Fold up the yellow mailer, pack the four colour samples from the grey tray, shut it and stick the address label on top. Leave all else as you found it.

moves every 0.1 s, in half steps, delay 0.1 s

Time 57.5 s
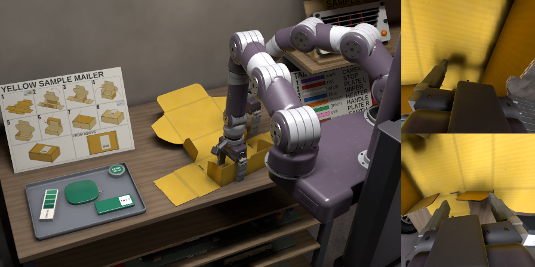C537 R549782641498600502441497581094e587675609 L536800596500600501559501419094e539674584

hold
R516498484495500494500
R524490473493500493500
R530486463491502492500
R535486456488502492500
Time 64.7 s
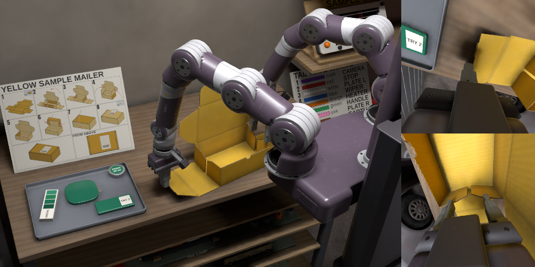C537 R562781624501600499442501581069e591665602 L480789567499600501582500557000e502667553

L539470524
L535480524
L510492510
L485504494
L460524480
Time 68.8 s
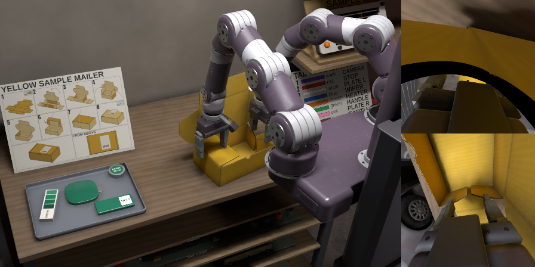C537 R562781624501600499442501581069e591665602 L518777594502600498582500557087e530655572

L520544485482500488500
L515546481480500486486
L509546477482500488500
L504544476483500489487
L499538477487500491500
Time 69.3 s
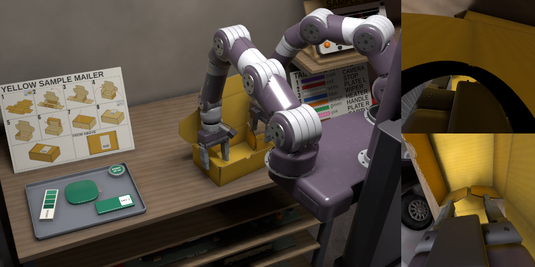C537 R562781624500600499442501581069e591665601 L522789590513597482582500557072e527669577

R500498500500500500500 L500486507505500503500
hold
hold
hold
hold
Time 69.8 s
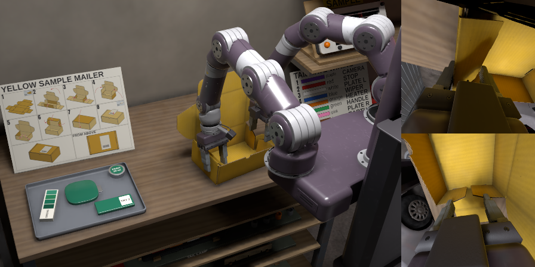C537 R562780624500600499442501581070e592664601 L522790590514597481582499557059e527670577

hold
L501504498499506502500
L501508498497508501500
L499510497
L498508496497500501500
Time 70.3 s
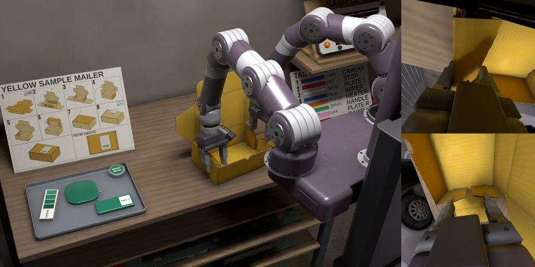C537 R562780624500600499442501581070e592664601 L522791590513597479584500554059e527671578

L496508495496500499500
L496508495497500498497
L496508495
L495508494498500499497
L495508494
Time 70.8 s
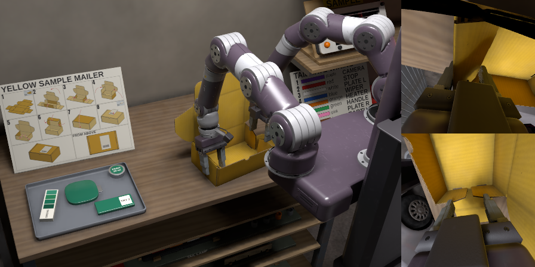C537 R562780624500600499442501581070e592664601 L521793589515596477584500554054e526674578

L495508494496500499497
L493506493
L493506493498500499497
L494504491498500499500
L494502491498500499497
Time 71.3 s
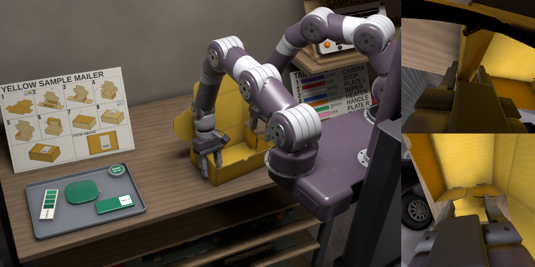C537 R562780624500600499442501581069e592664601 L519795587516595475584500554048e524677577

L495502494
L495500494500500500497
hold
L499498497499500502497
hold
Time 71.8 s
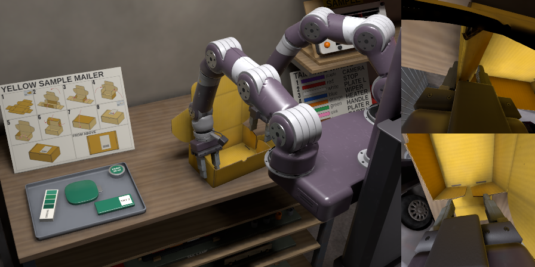C537 R562780624500600499442501581069e592664601 L518796586517595475584500554041e523677577

L500498500500500500497
hold
L500500500499500502497
hold
L503498499500500500497
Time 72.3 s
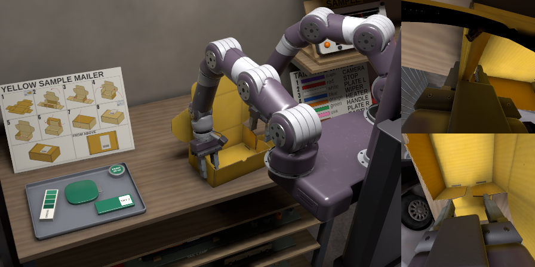C537 R562780624500600499442501581069e592664601 L517796586516595474584500554038e523677577

hold
L503498499499500502497
hold
L503500502499500502497
hold
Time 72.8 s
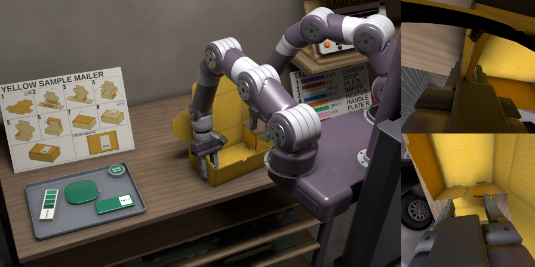C537 R562780624500600499442501581069e592664601 L517795586516595474584500554034e523677577

L503498499500500500497
L503498499
L503500499499500502497
hold
L503498499499500502497
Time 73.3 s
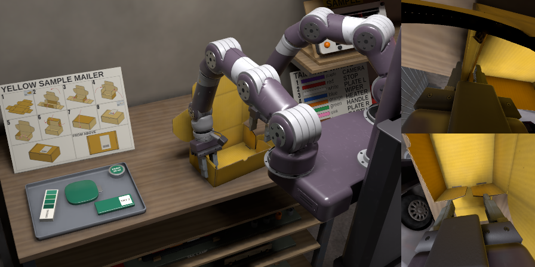C537 R562780624500600499442501581070e592664601 L517796586517595474584500554030e523677577

hold
L503498499500500500497
hold
L502500501499500502497
hold
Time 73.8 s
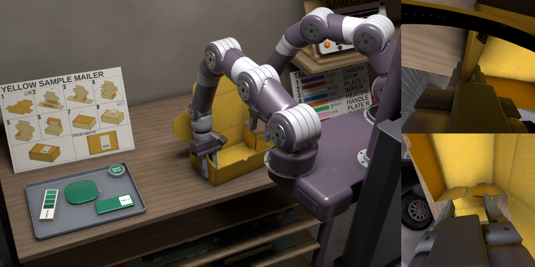C537 R562780624500600499442501581070e592664601 L517795586517595474584500554026e523677577

L503498499501500503497
hold
L503498499499500502497
hold
L502500501500500500497
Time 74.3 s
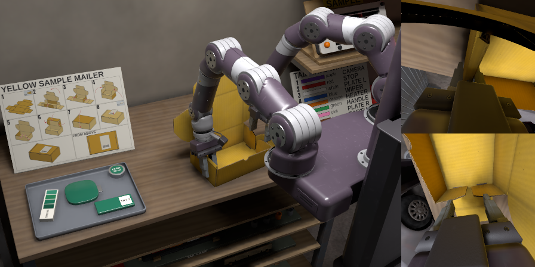C537 R562780624500600499442501581070e592664601 L517795586516595474584500554023e523677577

hold
hold
L502498501499500502497
hold
hold
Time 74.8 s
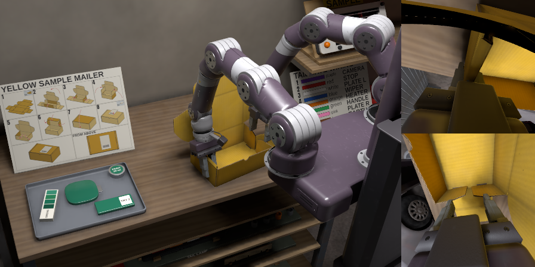C537 R562780624500600499442500581070e592664601 L517796586517595475584500554021e523677577

L504498501499502502497
hold
hold
L502498501499500502497
hold
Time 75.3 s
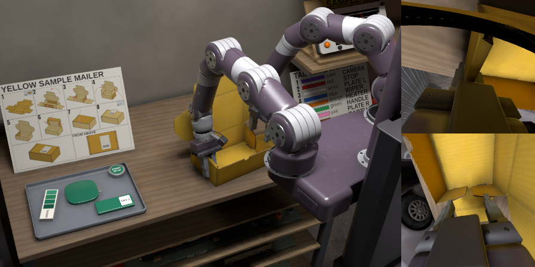C537 R562780624500600499442501581070e592664601 L517796586517595474584500554018e523677577

hold
L503500499500500500497
hold
hold
L502498501499500502497
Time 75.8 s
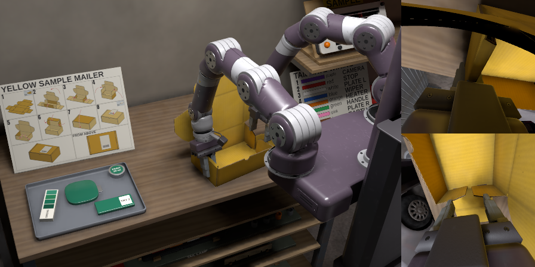C537 R562780624500600499442501581070e592664601 L517796586517595475584499554017e523677577

hold
hold
hold
hold
R503506499500500500497 L501498498499500502497
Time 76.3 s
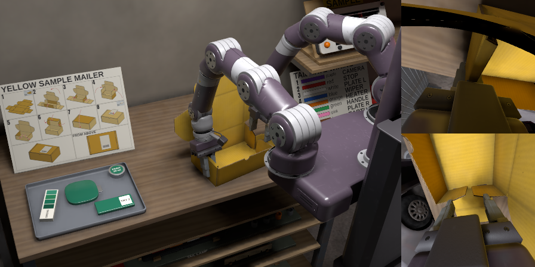C537 R562780624500600499442501581070e592664601 L517796586517595474584500554016e523677577

R503508499500500500497 L502498497499498502500
L502500497500498500497
L501500498
L501498498499500502497
hold
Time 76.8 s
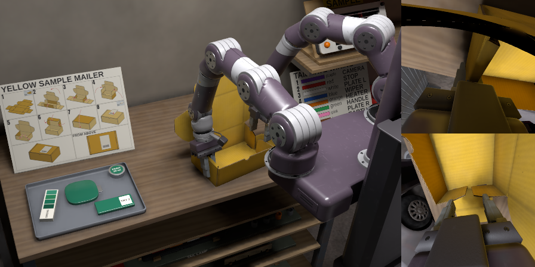C537 R562780624500600499442500581066e592664601 L517796586517595474584500555014e523678577

L501498498502500501497
hold
L500500500500500500497
hold
L500498500499500502497
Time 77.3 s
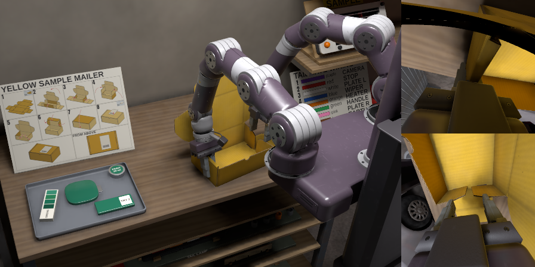C537 R562780624500600499442500581066e592664601 L517796586517595475584500555013e523677576

hold
L502498501500500500497
hold
hold
hold
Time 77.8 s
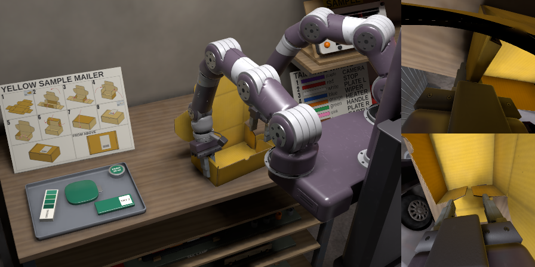C537 R562780624500600499442500581066e592664601 L517796586517595475584500555013e523677576

hold
hold
L500500500
L500502500
L500506500
L500508500
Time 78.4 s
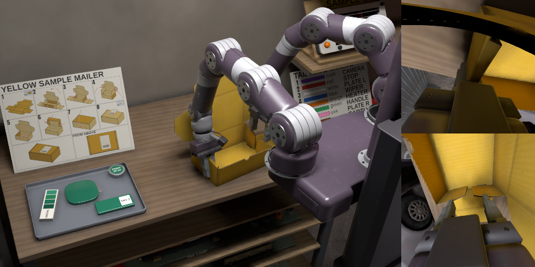C537 R562780624500600499442500581066e591664601 L517796586517595475584500555013e523678576

L500512500
L500516500
L501520498
L501522498
L501522498
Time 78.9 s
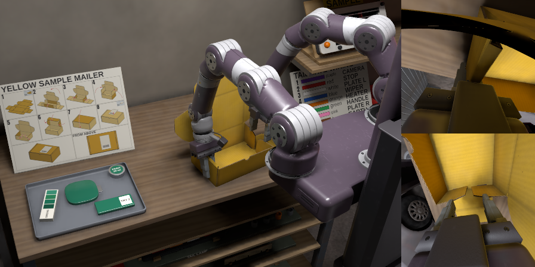C537 R562780624500600499442500581066e591664602 L517797586516595475584500555013e522678577

L502524497
R499500502500500500500 L501498498498500499500
hold
hold
hold
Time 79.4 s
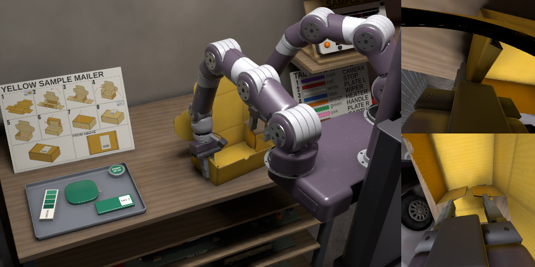C537 R561780624500600499442501581067e592664601 L517797587515596476584500555013e523678577

hold
hold
L503500495
L503504495
L503506495
L503508495
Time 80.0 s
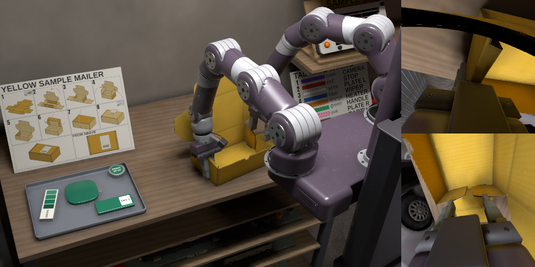C537 R561780624500600499442500581067e592664601 L517797586515596477583500555013e522678576

L503512495
L503514495
L503518495
L503520495
L503522495
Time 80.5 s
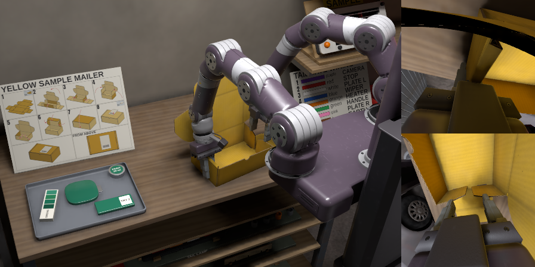C537 R562780624499600499442500581067e591664601 L517797586515596477583500555013e522678576

hold
L505522493493500495500
hold
hold
hold
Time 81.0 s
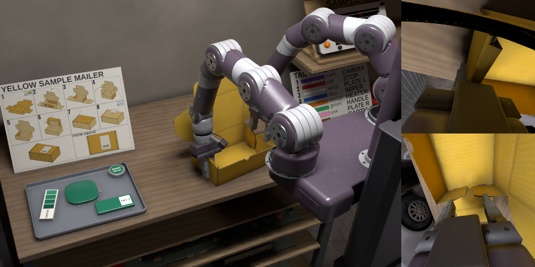C537 R562780624499600499442500581067e591664601 L517798587515596477584500555013e522679577

L505520493493500495500
hold
hold
L505522493
hold
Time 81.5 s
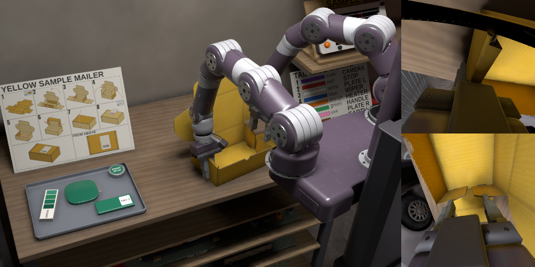C537 R562780624499600499442500581067e591664601 L517798587514596477584500555013e522679577

L505524493
hold
L505524493
L505526493
hold
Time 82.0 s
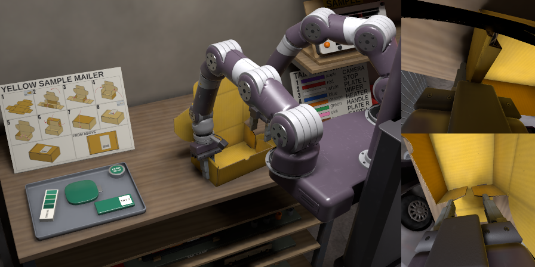C537 R562780624499600500442500581067e591664602 L517798587514596477584500554013e522679577

hold
hold
R499486502498502499500 L505522493
R501472503499508497497 L505518493
R507468507501524498500 L506514492
R518476512501540498500 L506512492
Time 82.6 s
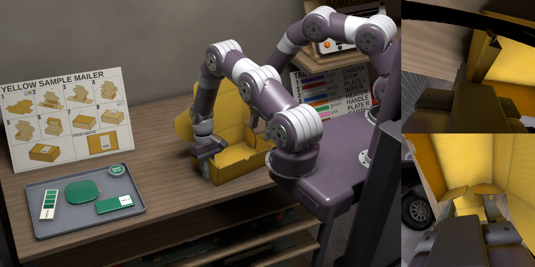C537 R562777624500600499444500583067e592662601 L517798587514597478584500554013e523679577

R529486518500552500497 L506508492
R535496519500560500500 L506504492
R539502522500562500497
R542506524501562498500
R545510526501562498497
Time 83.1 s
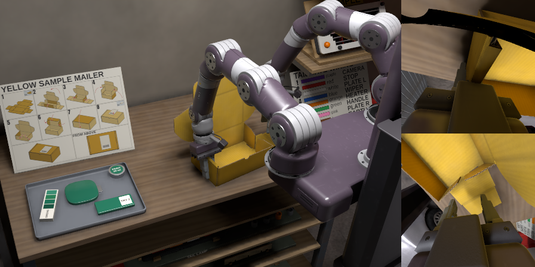C537 R569774629500600499487500599058e597658603 L517798587515596477584500555013e523678577

R549516531501562498500
R556524538500564500497
R560530543500562500500
R567534548501562498497
R569538552501562498500
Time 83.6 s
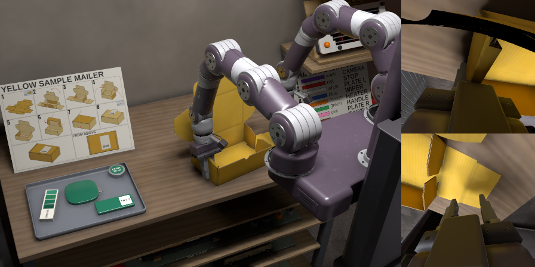C537 R583779638500600499544501590052e604661611 L517798587515596477584500555013e522678577

R567542551501558498497
R561546546501552498500
R543552532503538499497
R526556518503524499500
R512550508503510499497
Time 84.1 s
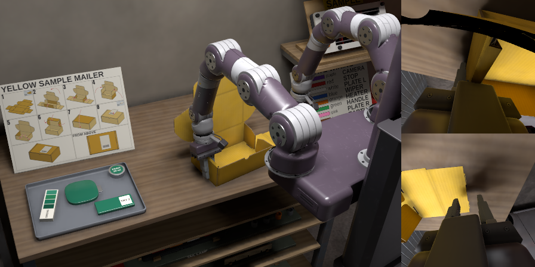C537 R599791650500600499581501559043e612672622 L517798587515596477584500555013e522678576

R504540501 L505506493
R499526497500498500497
R498514499
R498508499502500501497
hold
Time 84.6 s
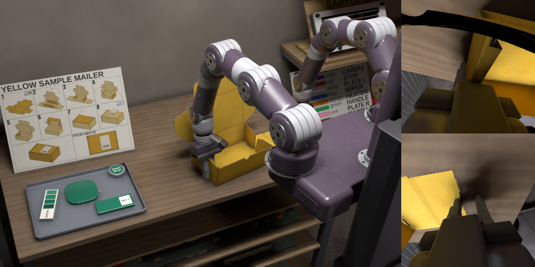C537 R600800651500600499583501555036e613680625 L517798587514596478584500555013e523679577

R500508500501500498497
hold
R502508501501500498497
hold
R504508501501500498497
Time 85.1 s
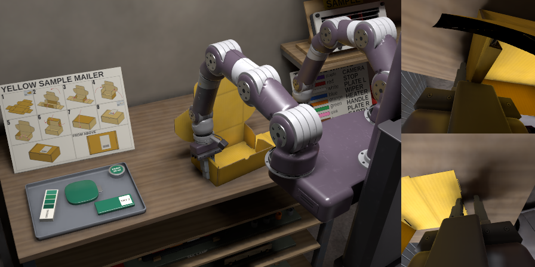C537 R600800651499600499583501555028e613680625 L517798587515596478584500555013e523679577

hold
R504508501499500497497
hold
R504508501501500498497
hold
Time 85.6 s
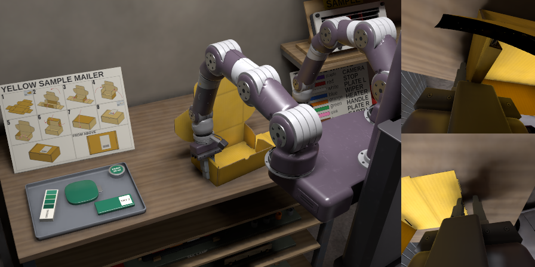C537 R599800651499600499583501555021e613680625 L517798587515596478584500555013e523679577

R504508501502500497497
hold
R504508501499498497497
hold
R506508502501500498497
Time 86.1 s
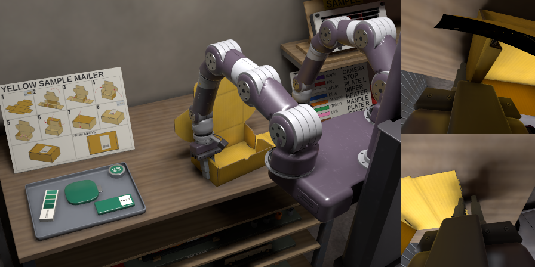C537 R599800651499600499583501555017e612680625 L517798587515596478584500555013e523679577

R506506502501500498511
R506500502
R504494501
R501490498501498498500 L505506493
R499488497
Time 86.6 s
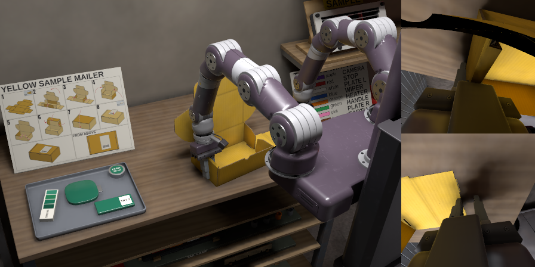C537 R600800652499600499583501555028e613679625 L517798587515596477584500555013e523679577

hold
hold
hold
R501498498500500500486
hold
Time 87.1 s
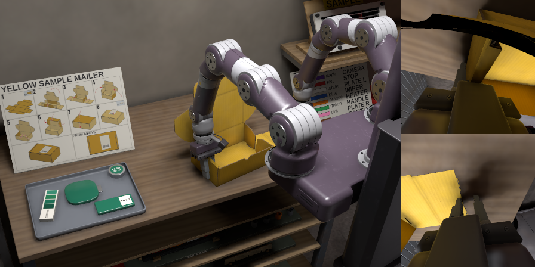C537 R600798651500600500583500556028e613678624 L517798587515596477584500555013e523679577

hold
hold
R498500499500500500486
R498502499
R498504499
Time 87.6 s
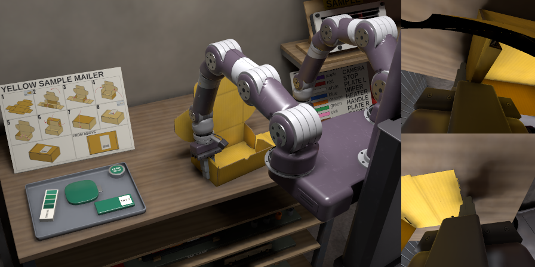C537 R600798651500600499583500556000e613678624 L517798587515596477584500555013e523679577

R497506501
R496508499
R497510501
R498510499
hold
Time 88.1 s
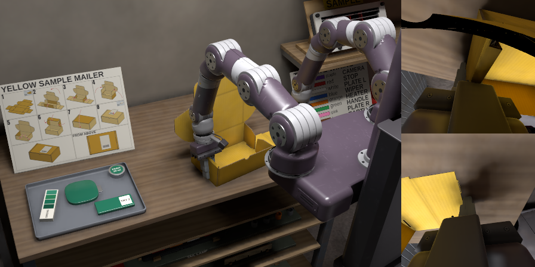C537 R599800652500600499583500556000e612680625 L517798587515596477584500555013e523679577

hold
R498502496
R495502494
R491502492
R491502492
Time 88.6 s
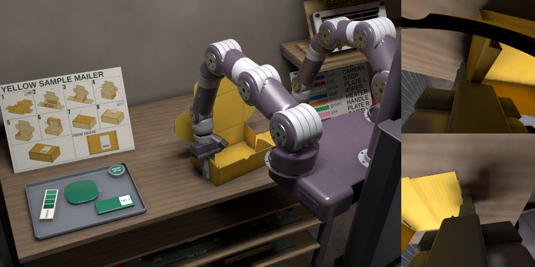C537 R599800651500600500583500556000e612680624 L517798587515596477584500555013e523679577

R491502492
R490502490
hold
hold
R491502492
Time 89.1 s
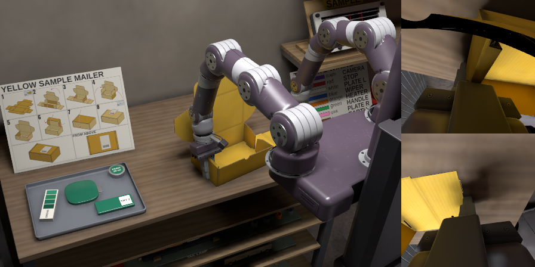C537 R598800651501600500583499556000e611680624 L517798587515596477584500555013e522679576

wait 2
R493498493
R493494493
R493484493
R493474493
R490466490
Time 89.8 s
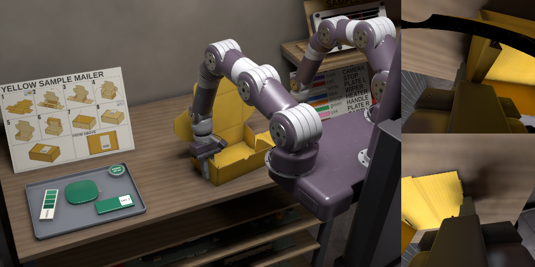C537 R598798651501600500583499556000e611679624 L517798586515596477583500555013e522679576

R486462488
R488474489
R493490493
hold
hold
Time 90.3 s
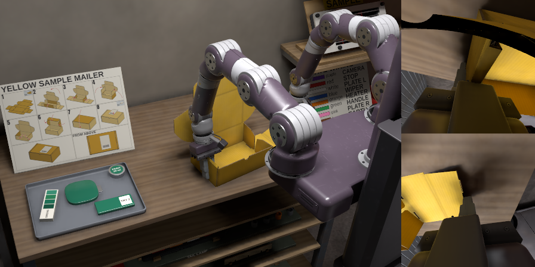C537 R597792650501600500583499556000e611673622 L517798586515596477583500555013e522679576

R486482488
R478466483
R470460477
R466466475
R463472472
